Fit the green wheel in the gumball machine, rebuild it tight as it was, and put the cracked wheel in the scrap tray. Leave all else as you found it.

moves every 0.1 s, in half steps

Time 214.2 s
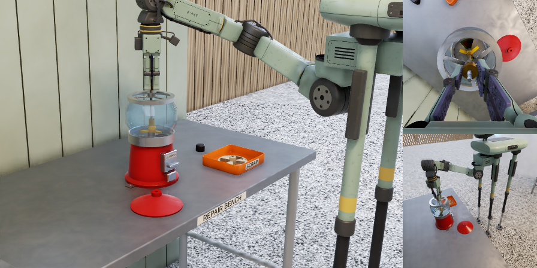C517 R469582646500600500520500402027e546552682

R500506500500592500500
R499502498500612500500
R499502498500614500500
R499502498500616500500
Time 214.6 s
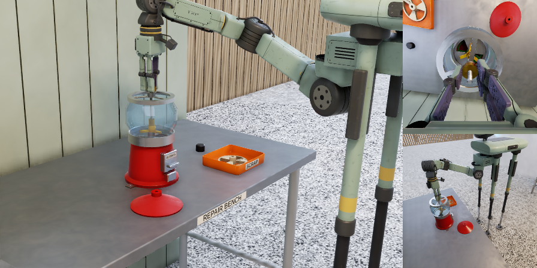C517 R469583646500600500453500412027e547549681

R499502498500616500500
R499502498500616500500
R498502501500618500500
R498502501500616500500
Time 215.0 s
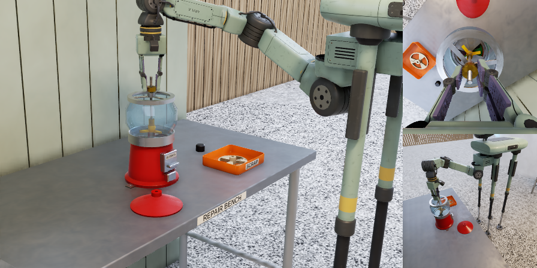C517 R469583646500600500401500489027e549544680

R498502501500618500500e506484494
R498502501500620500500e503492497
R498502501500620500500e502496499
R498502501500618500500e498502501
